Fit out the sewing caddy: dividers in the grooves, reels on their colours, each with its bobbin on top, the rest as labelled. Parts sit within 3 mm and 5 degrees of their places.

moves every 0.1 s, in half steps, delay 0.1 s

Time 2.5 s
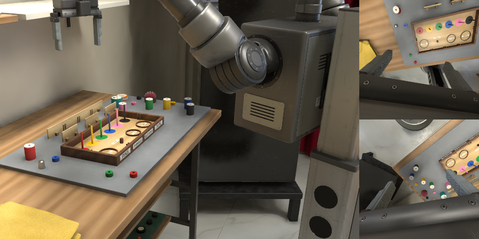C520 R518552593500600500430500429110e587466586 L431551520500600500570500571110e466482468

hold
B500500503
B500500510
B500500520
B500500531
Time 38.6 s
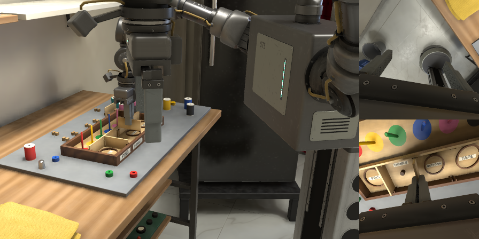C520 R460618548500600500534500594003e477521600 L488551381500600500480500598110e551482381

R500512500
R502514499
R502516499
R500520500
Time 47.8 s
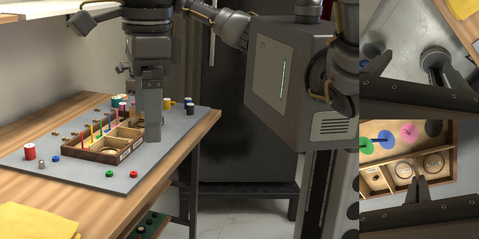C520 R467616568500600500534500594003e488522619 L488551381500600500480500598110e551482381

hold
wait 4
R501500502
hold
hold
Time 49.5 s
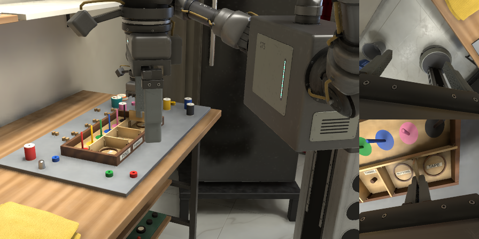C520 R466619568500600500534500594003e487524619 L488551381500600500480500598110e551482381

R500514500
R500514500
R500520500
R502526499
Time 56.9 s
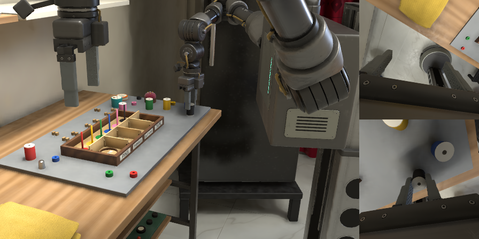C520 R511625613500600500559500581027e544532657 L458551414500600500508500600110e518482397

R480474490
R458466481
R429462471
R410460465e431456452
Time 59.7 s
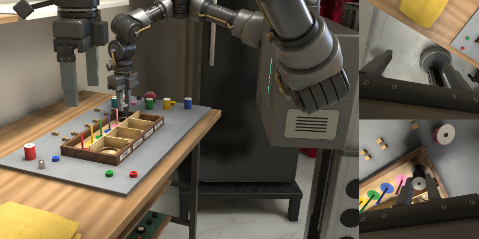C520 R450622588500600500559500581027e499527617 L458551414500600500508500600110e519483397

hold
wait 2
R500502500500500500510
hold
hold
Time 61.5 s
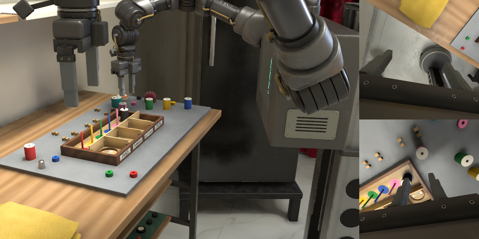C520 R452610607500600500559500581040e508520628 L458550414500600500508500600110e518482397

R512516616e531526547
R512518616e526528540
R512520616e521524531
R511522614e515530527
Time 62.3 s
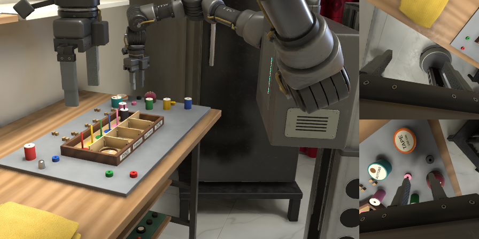C520 R456618650500600499559500581040e515531638 L458550414500600500508500600110e518482397

R503518527
hold
hold
hold
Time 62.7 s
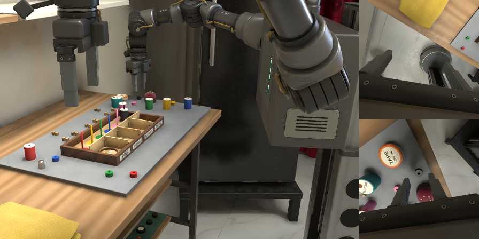C520 R457622658500600500559500581040e514536639 L458551414500600500508500600110e518482397

hold
hold
R500522500
R500542500
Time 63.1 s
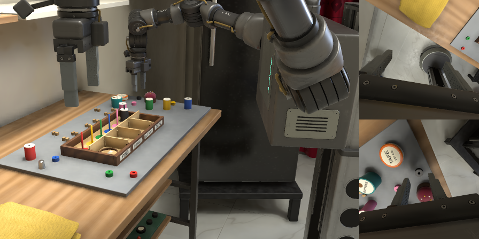C520 R457622658500600500559500581040e514536639 L458551414500600500508500600110e518482397

R500550500
R498542501e497534503
R498526501
hold
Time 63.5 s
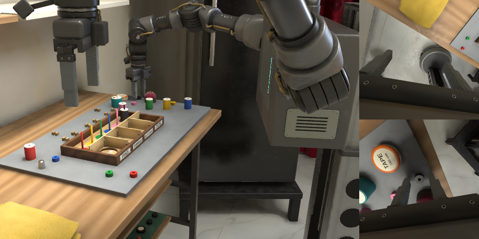C520 R457630658500600500559500581040e513541639 L458551414500600500508500600110e518482397

hold
R502498499500500500460
hold
hold
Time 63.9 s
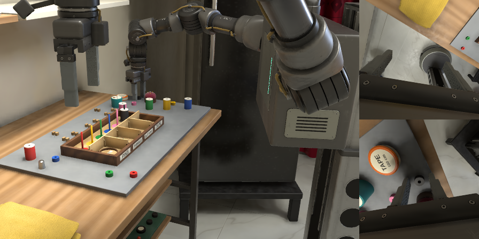C520 R457631658500600500559500581040e512543639 L458551414500600500508500600110e519482397

hold
hold
hold
R499496498
R500484494
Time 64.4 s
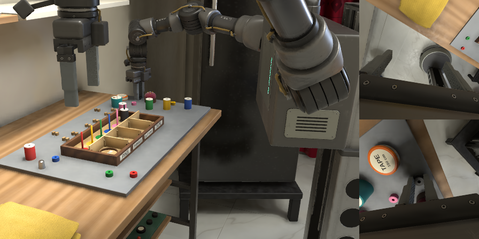C520 R457631658500600500559500581020e513543639 L458551414500600500508500600110e519482397

R498472482
R495464455
R494462426
R491462406
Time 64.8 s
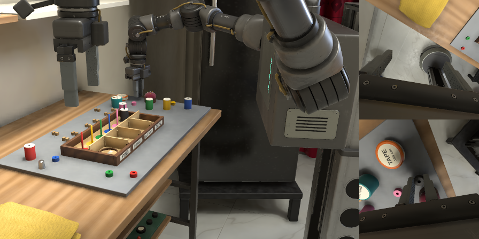C520 R456626652500600500559500581020e514538640 L458550414500600500508500600110e518482397

R490464396
R491468391
R491470391e483466474
R491472391e478462467
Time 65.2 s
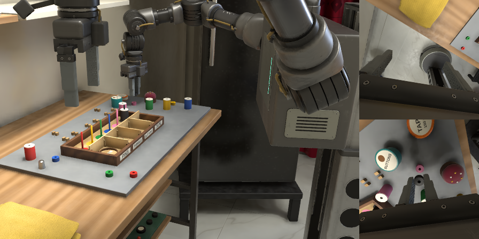C520 R454620634500600500559500581020e513535638 L458551414500600500508500600110e518482397

R491472391e475468464
R490474389e473466456
R490478389e469470451
R491484391e468480450
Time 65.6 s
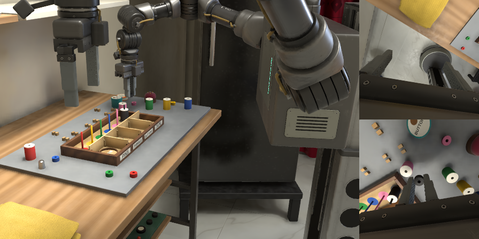C520 R452614609500600500559500581020e506526628 L458551414500600500508500600110e518482397

R491488399
R493498422
R495506447
R499508473
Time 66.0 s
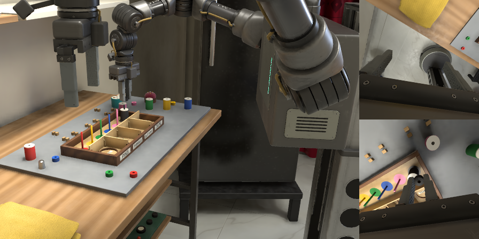C520 R451612590500600500559500581020e501525619 L458551414500600500508500600110e518482397

hold
hold
hold
hold
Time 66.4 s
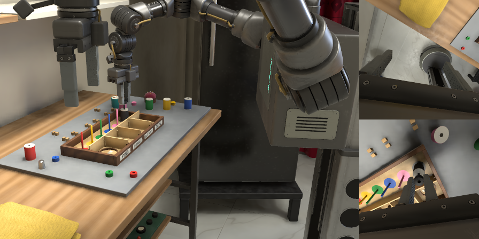C520 R451613588500600500559500581020e500525619 L458551414500600500508500600110e518482397

R498502501
R498504501
R498512501
R500520500501500502500
R500530500
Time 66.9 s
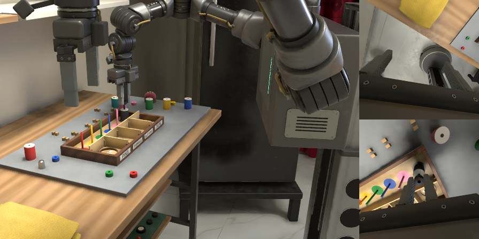C520 R450614588500600500559500581020e500527619 L458551414500600500508500600110e519482397

R500534500
R501530502
hold
hold
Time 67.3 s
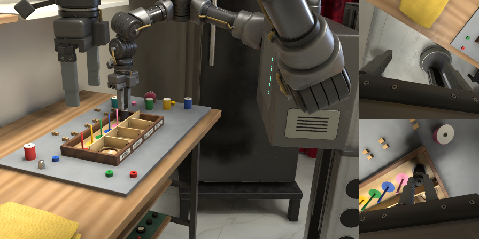C520 R450618588499600500559500581020e499529619 L458550414500600500508500600110e519482397

hold
R501506502
R501502502499500498510
R501500502499500498508
R501500502500500500500
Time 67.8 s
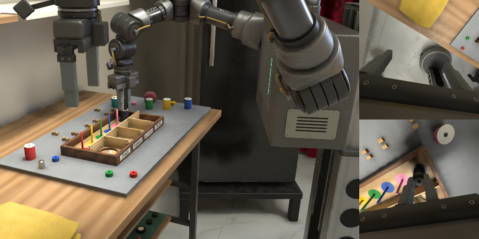C520 R450619588500600500559500581028e499529619 L458551414500600500508500600110e519483397

hold
R500494500
R499476498
R501456502
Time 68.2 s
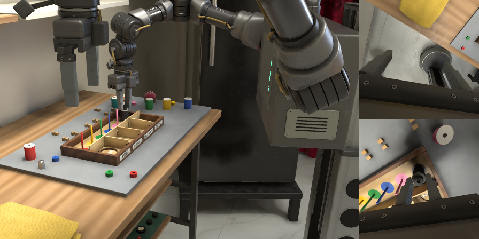C520 R450617588500600500559500581028e500528619 L458551414500600500508500600110e519482397

R506452511
R515462525500500500520e522464514
R529480554
R543496583
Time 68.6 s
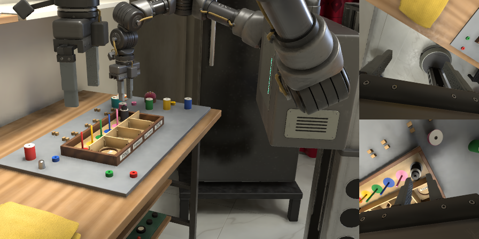C520 R452609591499600500559500581037e502524621 L458551414500600500508500600110e518483397

R553510600
R555516606
R556522603
R552524597e560514560
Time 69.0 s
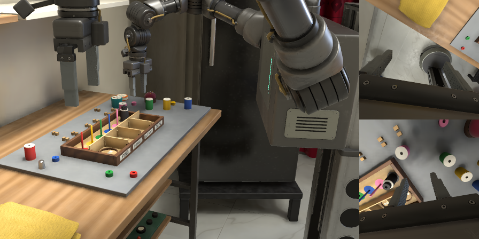C520 R462611611499600499559501581048e514524635 L458550414500600500508500600110e519483397

R541524577
R529520554
R516514528
hold
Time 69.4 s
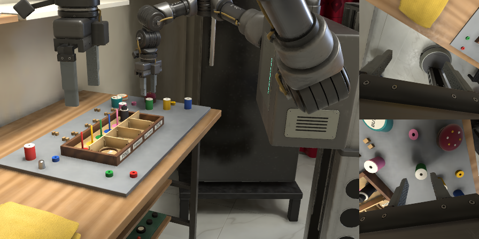C520 R470616626499600500559501581048e525527646 L458550414500600500508500600110e519482397

hold
hold
hold
R500520500
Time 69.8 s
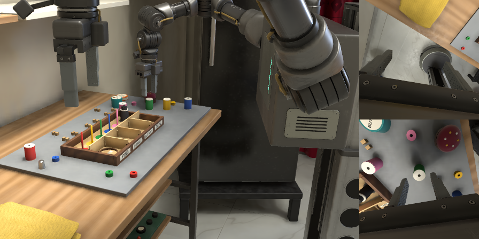C520 R470616626500600500559500581048e525527646 L458551414500600500508500600110e518482397

R500538500
R500546500
R500540500
R500524500
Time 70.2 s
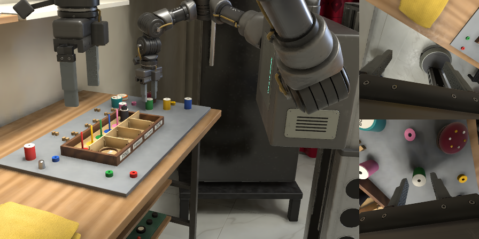C520 R470624626500600500559500581048e523532646 L458551414500600500508500600110e519482397

hold
hold
R500498500502500499460
R500500500502500499460
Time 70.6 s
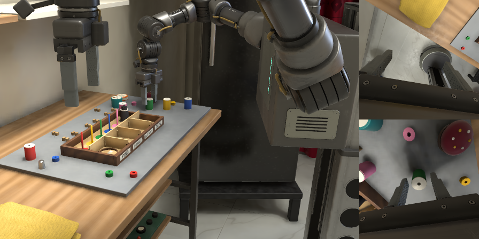C520 R470625626500600500559500581048e523532646 L458551414500600500508500600110e519482397

R500500500500500500460
R500500500500500500465
hold
R500500500500500500500
R499496498
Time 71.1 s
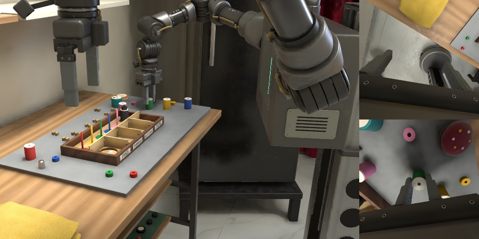C520 R470625626500600500559500581028e523532646 L458551414500600500508500600110e518482397

R497478492
R491458480
R481442456
R470438430e465458459
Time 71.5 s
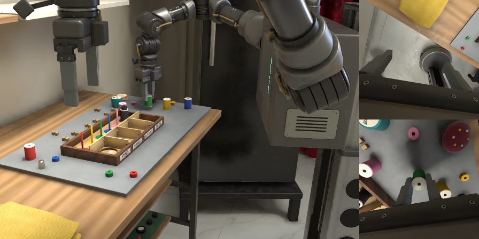C520 R468618622500600500559500581028e521529644 L458550414500600500508500600110e518482397

R461442410e452460445
R458452402e447464436
R455462399
R455468399
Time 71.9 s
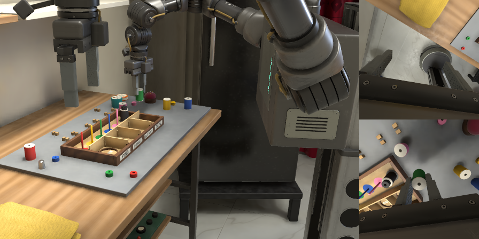C520 R460608603500600501559500581028e511521631 L458551414500600500508500600110e519482397

R455474399
R454478395e449476412
R453482393e453472404
R453484393e456480401
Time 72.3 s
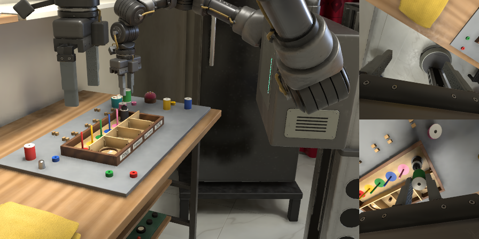C520 R451603582500600500559500581028e500517613 L458551414500600500508500600110e518482397

R454490395e457496403
R455496397e460506400
R455502397
R457510403
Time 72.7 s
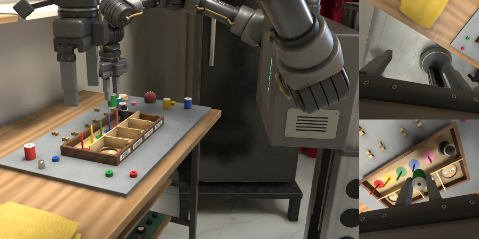C520 R442602563500600500559500581028e494516598 L458551414500600500508500600110e519482397

R469520426
R480526454
R491520480
hold
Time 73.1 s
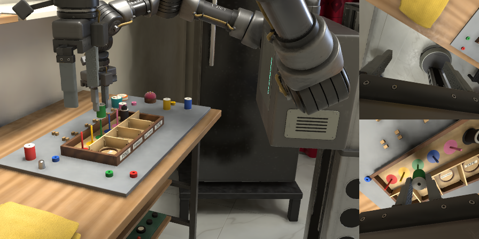C520 R436606549500600501559499581028e488522580 L458551414500600500508500600110e519482397

hold
hold
R500500500
hold
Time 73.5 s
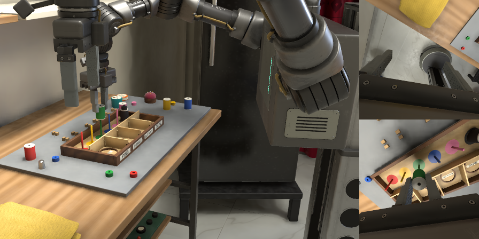C520 R436607549500600500559500581028e488522580 L458551414500600500508500600110e519482397

R499502503
R499508503
R500518500
R500536500
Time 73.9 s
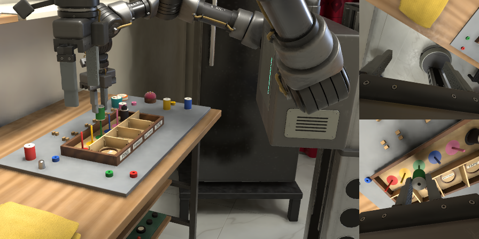C520 R436608549500600500559500581028e488522580 L458551414500600500508500600110e519482397

R500558500
R500570500
R500566500
R500546500
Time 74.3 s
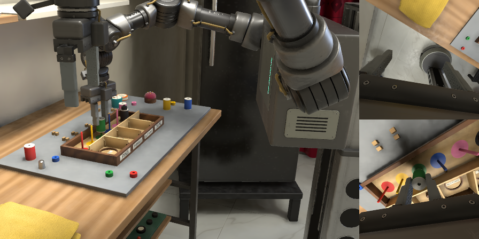C520 R436621549500600500559500581028e486531581 L458551414500600500508500600110e519482397

R500520500
R500504500
hold
hold
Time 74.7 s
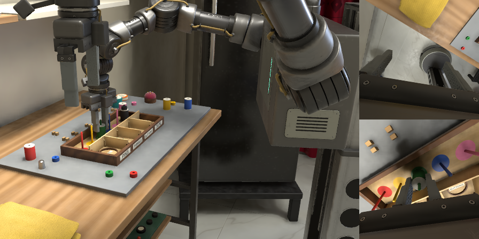C520 R436623549500600500559500581028e485533581 L458551414500600500508500600110e519482397

R500502500500500500510
R500502500500500500509
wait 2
R500496500
R500476500
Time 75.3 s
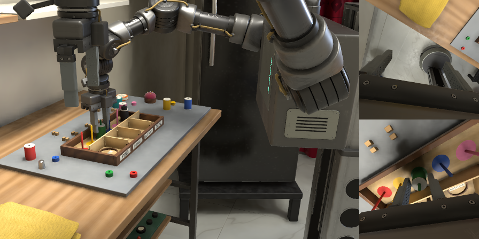C520 R436624549500600500559500581037e485533581 L458551414500600500508500600110e519482397

R501452502
R500434500
R503432503
R516448522
